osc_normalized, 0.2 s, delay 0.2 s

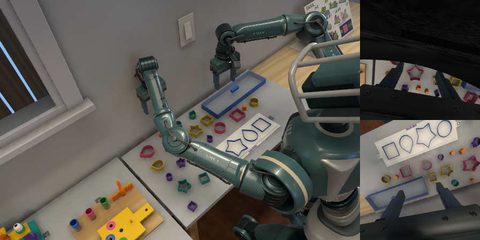R 461 -18 245, 0 0 -100, 12 99 0, 71. L 619 233 188, 10 0 -100, -1 -100 -1, 72. Base. Camera -140 649 963, 57 -40 -71, -66 -75 -10

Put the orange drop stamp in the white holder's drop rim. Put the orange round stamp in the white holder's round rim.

[-0.025, 0.176, -0.211, -0.005, 0.003, -0.159, 0.44, -0.002, -0.004, -0.276, 0.000, 0.000, 0.000, 0.42, 0.000, 0.000, 0.000]
